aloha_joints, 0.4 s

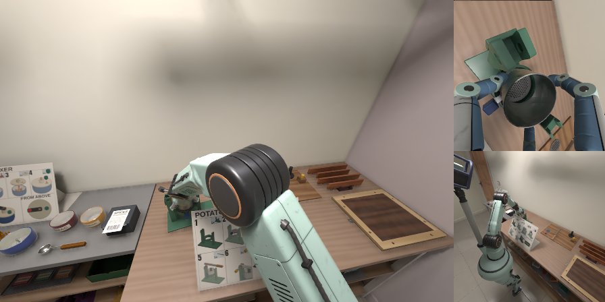R joints -32 37 94 -46 18 118, 595 317 143, 55 12 -83, 60 -74 30, 74, tips 0 -48 147, 35 21 146, -40 23 147. Torso joints 316. Base. Camera 57 195 731, 84 -14 -53, -17 -99 0
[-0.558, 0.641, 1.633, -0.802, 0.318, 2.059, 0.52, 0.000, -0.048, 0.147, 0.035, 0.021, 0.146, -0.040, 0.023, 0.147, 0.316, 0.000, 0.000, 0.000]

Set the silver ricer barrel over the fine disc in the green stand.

[-0.553, 0.654, 1.631, -0.795, 0.310, 2.054, 0.42, 0.000, -0.034, 0.145, 0.021, 0.012, 0.142, -0.023, 0.012, 0.143, 0.316, 0.000, 0.000, 0.000]
